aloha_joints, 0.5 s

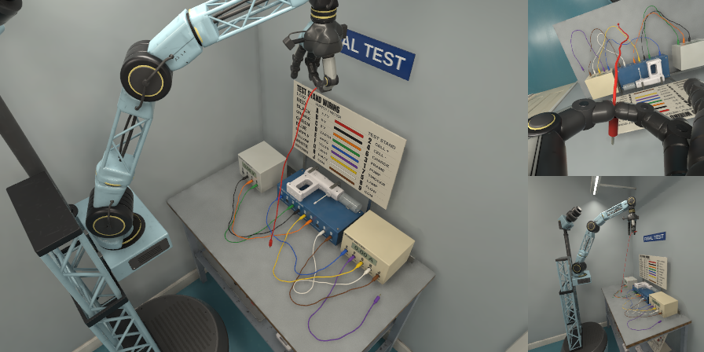R joints 27 23 -5 50 2 107 -101, 628 -334 820, 0 -1 -100, 35 94 0, 0, tips 0 -13 158, 30 95 176, 0 7 160, -30 96 176. Torso joints 631. Camera -34 -911 1326, 45 56 -69, 76 -65 -4
[0.477, 0.394, -0.096, 0.868, 0.035, 1.875, -1.767, 0.00, 0.000, -0.013, 0.158, 0.030, 0.095, 0.176, 0.000, 0.007, 0.160, -0.030, 0.096, 0.176, 0.631]

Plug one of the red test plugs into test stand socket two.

[0.479, 0.419, -0.094, 0.795, 0.036, 1.929, -1.766, 0.00, 0.000, -0.005, 0.153, 0.030, 0.096, 0.176, 0.000, -0.005, 0.152, -0.030, 0.096, 0.176, 0.631]
